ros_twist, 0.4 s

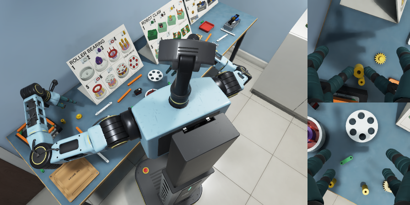R 460 -218 129, 25 32 -91, 80 -61 0, 84, tips 19 -50 131, 19 50 131, -19 49 131, -19 -49 131. L 496 430 122, 29 -30 -91, -74 -67 -1, 105, tips 19 66 131, 19 -55 133, -19 -15 130, -19 15 130. Base. Camera -254 242 1030, 49 -23 -84, -43 -90 0

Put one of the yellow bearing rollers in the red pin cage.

right_twist: {linear: {x: 0.000, y: 0.000, z: 0.000}, angular: {x: 0.00, y: 0.00, z: 0.00}}
right_gripper: {position: 0.084}
right_thumb: {thumb_x: 0.000, thumb_y: 0.000, thumb_z: 0.000}
right_index: {index_x: 0.000, index_y: 0.000, index_z: 0.000}
right_middle: {middle_x: 0.000, middle_y: 0.000, middle_z: 0.000}
right_ring: {ring_x: 0.000, ring_y: 0.000, ring_z: 0.000}
left_twist: {linear: {x: -0.091, y: -0.224, z: 0.018}, angular: {x: 0.00, y: 0.00, z: -0.09}}
left_gripper: {position: 0.105}
left_thumb: {thumb_x: 0.000, thumb_y: 0.000, thumb_z: 0.000}
left_index: {index_x: 0.000, index_y: 0.000, index_z: 0.000}
left_middle: {middle_x: 0.000, middle_y: 0.000, middle_z: 0.000}
left_ring: {ring_x: 0.000, ring_y: 0.000, ring_z: 0.000}
cmd_vel: {linear: {x: 0.000, y: 0.000}, angular: {z: 0.000}}
